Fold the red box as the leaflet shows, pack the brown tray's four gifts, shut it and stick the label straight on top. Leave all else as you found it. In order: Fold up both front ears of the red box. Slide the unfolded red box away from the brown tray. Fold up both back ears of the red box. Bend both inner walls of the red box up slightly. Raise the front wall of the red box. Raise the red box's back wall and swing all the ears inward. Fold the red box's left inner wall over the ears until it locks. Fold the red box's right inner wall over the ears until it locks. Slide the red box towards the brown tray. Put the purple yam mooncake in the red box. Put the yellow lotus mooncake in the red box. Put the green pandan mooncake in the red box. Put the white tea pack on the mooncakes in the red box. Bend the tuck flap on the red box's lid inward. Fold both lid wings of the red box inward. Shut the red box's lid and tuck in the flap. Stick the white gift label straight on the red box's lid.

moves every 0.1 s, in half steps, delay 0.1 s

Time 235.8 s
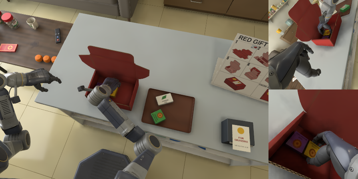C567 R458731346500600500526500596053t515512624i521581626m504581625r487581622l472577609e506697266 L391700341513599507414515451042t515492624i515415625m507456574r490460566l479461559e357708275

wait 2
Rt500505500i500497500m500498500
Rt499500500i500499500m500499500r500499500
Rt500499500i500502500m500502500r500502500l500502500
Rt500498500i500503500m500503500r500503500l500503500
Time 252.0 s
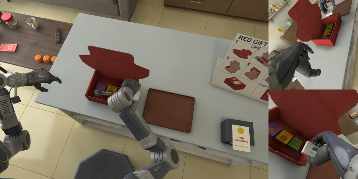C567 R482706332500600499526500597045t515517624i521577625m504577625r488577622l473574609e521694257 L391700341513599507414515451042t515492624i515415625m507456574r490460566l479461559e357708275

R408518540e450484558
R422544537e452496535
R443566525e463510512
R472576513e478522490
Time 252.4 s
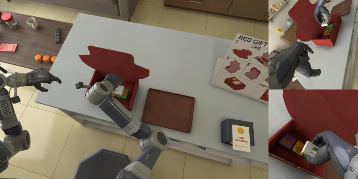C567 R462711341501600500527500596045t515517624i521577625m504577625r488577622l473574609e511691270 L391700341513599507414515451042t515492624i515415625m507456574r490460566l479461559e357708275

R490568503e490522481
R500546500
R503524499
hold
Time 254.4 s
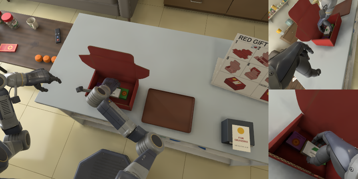C567 R458726343500600500526500596053t515513624i521581625m504581626r488581622l473579609e508695267 L391700341513599507414515451042t515492624i515415625m507456574r490460566l479461559e357708275

Rt500496500
hold
hold
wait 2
R501484498
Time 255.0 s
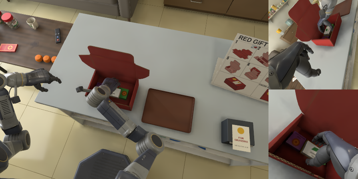C567 R458726343500600500526500596063t515507624i521586625m504586626r488587622l473588609e508695267 L391700341513599507414515451042t515492624i515415625m507456574r490460566l479461559e357708275

R501462498
R509440493
R525428484
R544428474e532484501
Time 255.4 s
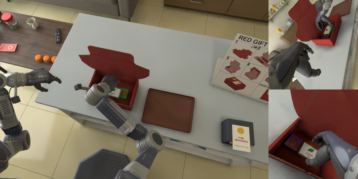C567 R460715342500600500526500596063t515507624i521586625m504586626r488587622l473588609e509693269 L391700341513599507414515451042t515492624i515415625m507456574r490460566l479461559e357708275

R559436463500498500500e542490484
R571444454504492500500e548502463
R576452447509486499500e553512441
R577460444511480498500e551522423
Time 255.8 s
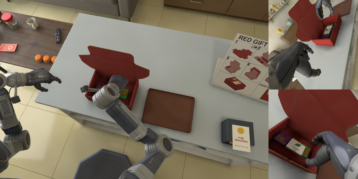C567 R474702333500600504521496598063t515507624i521586625m504586626r488587622l473588609e520693261 L391700341513599507414515451042t515492624i515415625m507456574r490460566l479461559e357708275

R576470441516474498500e543528403
R566482446516474498500e530530398
R551490455512480496500e515526411
R532496472507488498500e502518443
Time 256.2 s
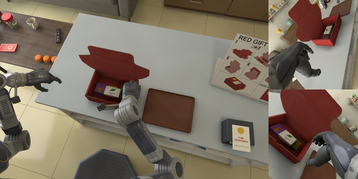C567 R487698323500599515505485599063t515507624i521586625m504586626r488587622l473588609e526698245 L391700341513599507414515451042t515492624i515415625m507456574r490460566l479461559e357708275

R515500489e501508475
R503500499500498500500
hold
hold
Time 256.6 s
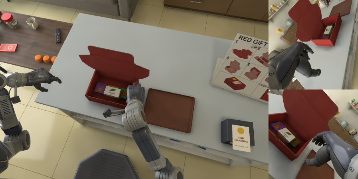C567 R490698321500599517500483599063t515507624i521586625m504586626r488587622l473588609e526700237 L391700341513599507414515451042t515492624i515415625m507456574r490460566l479461559e357708275

Li500498501
Lt500505501i501493501m499499511r500500503l500501501
Lt500512501i503490501m498489533r499499525l501503514
Lt500516499i505485499m498461546r497474550l499491538
Lt500514498i504490499m498442535r496441548l493458546
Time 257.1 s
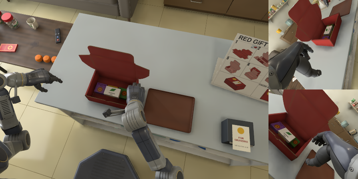C567 R490698321500599517501483599063t515507624i521586625m504586626r488587622l473588609e526700237 L391700341513599507414515451058t515501625i517405626m505451600r490461584l480464570e357708275

Li503492498m500451515r499443526l491438526
Lm500478501r501468505l495451504
Lm500492499r501486498l499474493
Lr500491498
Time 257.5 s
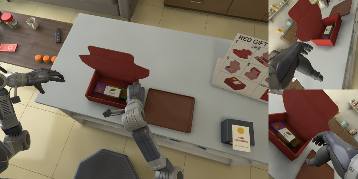C567 R490698321500599517501483599063t515507624i521586625m504586626r488587622l473588609e526700237 L391700341513599507414515451096t515512623i521395624m504397625r488402623l472406607e358708275

R494486500503504499500t500509500i500491500m500491500r500492500l500491500 Ll500495497
R483462504504512500500t500513500i500487500m500488500r500488500l500487500 Ll500498499
R473436515506516500500t500512500i500488500m500488500r500488500l500489500
R465416525507520498500t500509500i500495500m500494500r500495500
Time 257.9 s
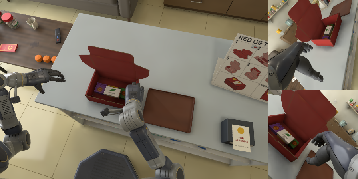C567 R488692322501598519506481598044t515517625i521576625m504576626r488577622l473577609e527696246 L391700341513599507414515451096t515512623i521394624m504394625r488393621l472395602e358708275

R459406534509518499500t500503500i500496500m500495500r500495500l500496500e499424620
R460404543509512499500t500503500e488418611
R464406549509506499500t500504499i500497499m500497499e481420594
R467410552509498499500t500501500i500499500m501500500
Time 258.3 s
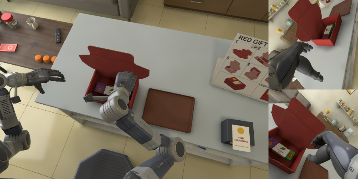C567 R481675330504597524517476596033t515522625i521571625m504570626r488571622l472573609e527683265 L391700341513599507414515451096t515512623i521394624m504394625r488393621l472396602e357708275

R472418562507492498500
R476428574507488498500m500501500
R480450587508486497500
R485478597508486490500
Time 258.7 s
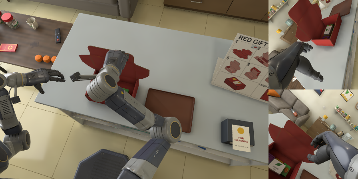C567 R474655347504596529511471595031t515523625i521570625m504570625r488570622l472572609e520666281 L391700341513599507414515451096t515512623i521394624m504394625r488393621l472396602e357708275

R489506586507488488500e488480515
R495534554504492489500e496506500
R500552522e501532487
R503562503e503542480
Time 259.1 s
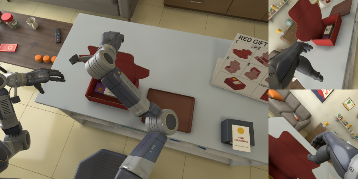C567 R472659363509594532501468595031t515523625i521570625m504570625r488570622l472572609e518666283 L391700341513599507414515451096t515512623i521394624m504394625r488393621l472396602e357708274

R503550497
hold
hold
hold
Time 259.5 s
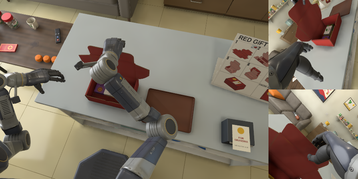C567 R472667363509594533501467594031t515523625i521570625m504570625r488570622l472572609e518670280 L391700341513599507414515451096t515512623i521394624m504394625r488393621l472396602e358708274

R501500498
hold
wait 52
Rt500504500i500497500m500497500r500496500l500497500
Rt500506500i500495500m500495500r500495500l500495500
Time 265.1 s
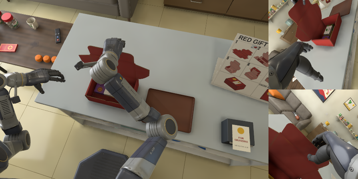C567 R472667363509594533501467594031t515524625i521570625m504570625r488570622l472572609e518671280 L391700341513599507414515451096t515512623i521394624m504394625r488393621l472396602e358708274

Ri500495500m500495500r500494500l500495500
Rt500505500i500495500m500495500r500494500l500495500
Rt500505500i500495500m500495500r500494500l500495500
Ri500495500m500495500r500494500l500495500
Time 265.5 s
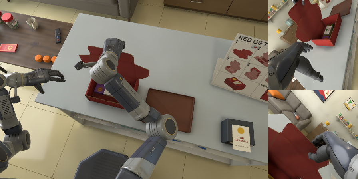C567 R472667363509594533501467594019t515530625i521564625m504564625r488563622l472566609e518671280 L391700341513599507414515451096t515512623i521394624m504394625r488393621l472396602e358708274

Rt500505500i500495500m500495500r500494500l500495500
Rt500505500i500495500m500495500r500494500l500495500
Rt500505500i500495500m500495500r500494500l500495500
Rt500505500i500494500m500495500r500495500l500495500
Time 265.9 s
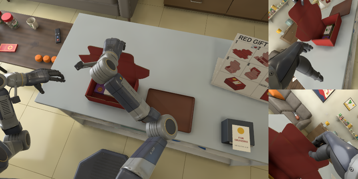C567 R472667363509594533501467594007t515536625i521558626m504558625r488556622l472560609e518671280 L391700341513599507414515451096t515512623i521394624m504394625r488393621l472396602e358708274

Rt500502500i500494500m500495500l500495500
Rt500504499i499497499m500500499r500497499l501495500
Rt501513495i499493496m500499498
Rt502522491i499490495m500498498
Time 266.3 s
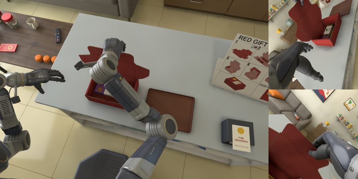C567 R472667363509594532501467594001t515537625i521554626m504553625r488550622l472553609e518670280 L391700341513599507414515451096t515512623i521394624m504394625r488393621l472396602e358708274

Rt502522491i499488495m500496499l500499500
Ri499487495m500496499r500497499
R500496494503500499500t502519492
R496502481515500495500m501496498
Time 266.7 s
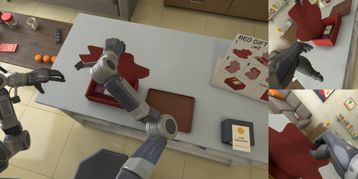C567 R472667363509594532501467595000t516541624i521555626m504552624r488550621l473551609e518671280 L391700341513599507414515451096t515512623i521394624m504394625r488393621l472396602e358708274

R493508467529498492500t501519492
R492510460535498492500
R492512465535500492500
R494514472536500490500e511550453
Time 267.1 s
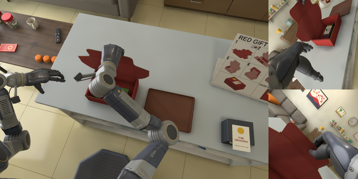C567 R471668357514585551499448586000t516540624i522555626m504552624r487549621l473551609e521681272 L391700341513599507414515451096t515512623i521394624m504394625r488393621l472396602e358708274

R495516474536500490500
R496518477536500490500
R497520480534500489500
R498524482534500489500i498486494r501496498
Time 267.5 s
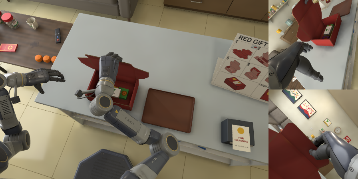C567 R469669353519569570495430571000t516540624i522555626m504552624r487549621l472551609e522689264 L391700341513599507414515451096t515512623i521394624m504394625r488393621l472396602e357708275

R499530485536500490500e494550431
R499542485536500490500e490550426
R499552485536500490500e482548423
R500558489533500491500t501516494i500485494m500494497e483538433
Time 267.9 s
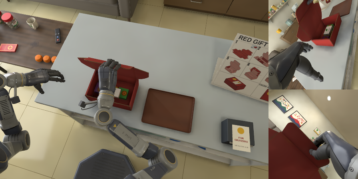C567 R468673349524543587488412547000t515542623i520556626m504553625r487550622l472551609e519702246 L391700340513599507414515451096t515512623i521394624m504394625r488393621l472396602e357708275

R501560496533500491500
R504562506533500491500
R505558510533500491500
R503540508522500493500t500518492i499487495r500499500
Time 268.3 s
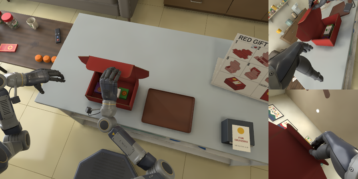C567 R468682349526516595481404522000t516541624i521556626m504553624r488548621l473551609e518704242 L391700341513599507414515451096t515512623i521394624m504394625r488393621l472396602e357708275

R502526505
Rt499517493
hold
hold
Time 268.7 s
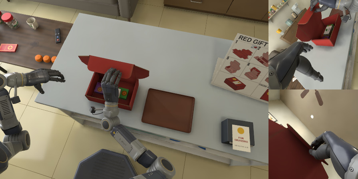C567 R468685349527508596479403514000t516541624i520558626m504555625r488549621l473551609e518704243 L391700341513599507414515451096t515512623i521394624m504394625r488393621l472396602e357708275

hold
Rt498516493i499485494m501492496r501497498
hold
Rt499508497i500492497m500496498r500498499
R499512502t501500500i501500500m499500500r500500501
R500510500493500502500t500499500i500501500m500501500r500502500l500502500
R499506497491498501500t500497500i500502500m500502500r500503500l500503500
R500500496491498501500t500496500i500502500m500503500r500504500l500505500
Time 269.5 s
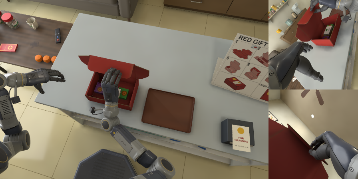C567 R468685349527510596479403516003t517540624i521561627m503557625r487551622l473552609e518704242 L391700341513599507414515451096t515512623i521394624m504394625r488393621l472396602e357708275

R500494496490500503500t499492500i500505499m500507500r500508500l499511500
R499484497488502504500t499484501i500513499m501512500r500520500l499519500
R500470500483500504500t499477501i500519498m501524499r501528499l499521501
R496456483481500506500t500474500i500527497m501530498r501528499l499526499 L508494501502498494500
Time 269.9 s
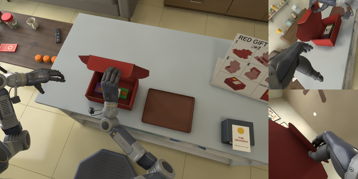C567 R468683349526518595482405523028t515527625i521573626m504569625r487567622l471569610e517705240 L391700341513599507414515451096t515512623i521394624m504394625r488393621l472396602e357708275

R489444451481500506500t500474499i500530495m501528498r500525499l499524496 L523486507507496488500
R495448430480498507500t500474498i500521499m500522499r500522500l501522493 L538478512512494481500
R516466429481496512500i500508501m499512501l502514494e511504453 L548472520516490474500
R549488444485492516500i500499502m499506501r500507500l501508496e557476451 L553470529520488471500
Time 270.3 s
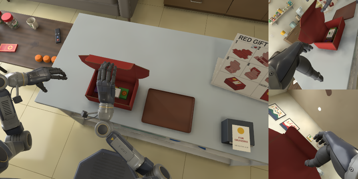C567 R467673338523534591486408537096t515493624i521606623m505603624r488601622l471600605e516708232 L397697344523596514418527449096t515512623i521394624m504394625r488393621l472396602e361710273

R584508464488486519500i500500501r500504500e592450432 L553470535520486469500
R607520479490484522500t500499500e592436409 L553472541520484471500
R613522483491486522500e569436398 L548474544521484474500
R609522488493488519500e544444408 L542476546523482474500
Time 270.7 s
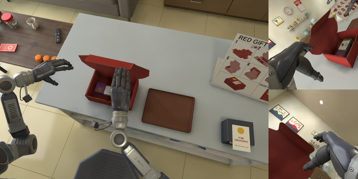C567 R485675331509543590496410544096t515488623i521605625m504607625r488607622l472605602e533696213 L409690353541586530432551447096t515512623i521394624m504394625r488393621l472396602e366712270

R605522499491492512500 L536478550524480475500
R594520527490496505500 L532480557524478477500
R576514563491498501500 L527484564525476480500
R556510590494500500500e537472578 L524486567524474481500
